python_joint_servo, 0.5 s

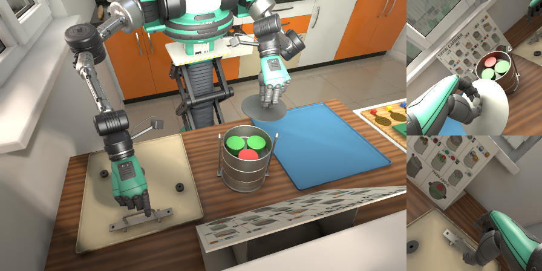R joints 85 54 -91 65 78 -41 15, 659 -394 109, 1 -2 -100, 100 3 1, 43, tips 14 7 124, 15 86 125, 6 43 74, -10 40 66, -21 39 59. L joints 54 23 -45 109 28 -95 42, 524 38 207, 1 -1 -100, -98 18 -1, 15, tips 16 -30 124, 24 -60 125, 6 -59 125, -10 -43 56, -22 -42 51. Torso joints 254. Base. Camera 987 -325 624, -68 22 -70, 35 94 -5
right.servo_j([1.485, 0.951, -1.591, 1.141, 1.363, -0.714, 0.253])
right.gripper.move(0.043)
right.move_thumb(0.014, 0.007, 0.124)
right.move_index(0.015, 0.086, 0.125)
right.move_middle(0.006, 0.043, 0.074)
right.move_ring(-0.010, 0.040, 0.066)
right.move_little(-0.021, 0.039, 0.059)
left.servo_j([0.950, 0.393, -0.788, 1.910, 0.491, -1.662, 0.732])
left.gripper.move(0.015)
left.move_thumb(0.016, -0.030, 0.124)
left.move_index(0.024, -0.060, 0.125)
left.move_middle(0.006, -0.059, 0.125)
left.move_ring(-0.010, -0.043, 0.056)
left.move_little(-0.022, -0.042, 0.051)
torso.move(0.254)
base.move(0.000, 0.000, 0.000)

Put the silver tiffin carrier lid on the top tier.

right.servo_j([1.433, 0.937, -1.583, 1.048, 1.345, -0.671, 0.323])
right.gripper.move(0.042)
right.move_ring(-0.010, 0.041, 0.066)
left.servo_j([0.951, 0.393, -0.788, 1.911, 0.491, -1.663, 0.732])
left.gripper.move(0.000)
left.move_thumb(0.017, -0.041, 0.121)
left.move_index(0.023, -0.054, 0.123)
left.move_middle(0.006, -0.054, 0.123)
left.move_ring(-0.010, -0.042, 0.056)
